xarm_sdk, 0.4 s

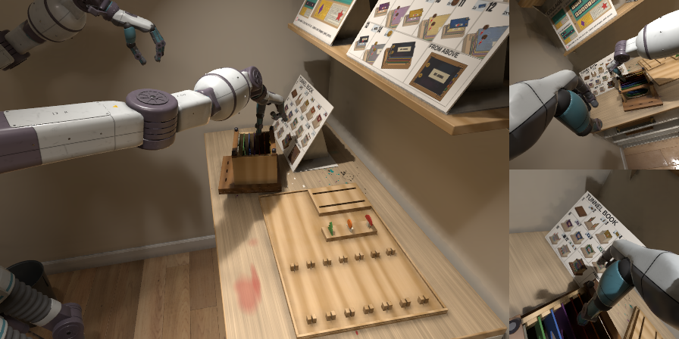R 974 208 180, 7 3 -100, 97 22 7, 85, tips 22 -13 152, 22 129 153, 9 55 93. L 588 393 462, 11 -1 -99, -99 11 -11, 30, tips 21 -33 153, 30 -83 155, 6 -83 155. Base. Camera 408 -855 746, 34 77 -54, 90 -44 -5
right.set_servo_cartesian([974.0, 207.6, 179.9, 176.0, -0.7, 103.0])
right.set_gripper_position(605)
right.move_thumb(21.7, -13.5, 151.8)
right.move_index(21.6, 128.8, 153.0)
right.move_middle(8.6, 54.6, 92.8)
left.set_servo_cartesian([587.9, 393.3, 461.6, -173.6, 0.2, -96.5])
left.set_gripper_position(212)
left.move_thumb(21.2, -32.8, 153.4)
left.move_index(29.6, -82.8, 155.0)
left.move_middle(5.8, -83.0, 154.7)
base.move(0.0, 0.0, 0.0)

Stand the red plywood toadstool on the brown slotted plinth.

right.set_servo_cartesian([979.0, 161.3, 209.0, 175.6, -2.4, 99.3])
right.set_gripper_position(463)
right.move_thumb(21.8, 2.9, 153.1)
right.move_index(21.6, 117.7, 154.6)
right.move_middle(8.7, 54.3, 92.5)
left.set_servo_cartesian([587.9, 393.3, 461.5, -173.6, 0.2, -96.5])
left.set_gripper_position(213)
left.move_thumb(21.4, -33.1, 153.5)
base.move(-0.1, 0.0, 0.0)
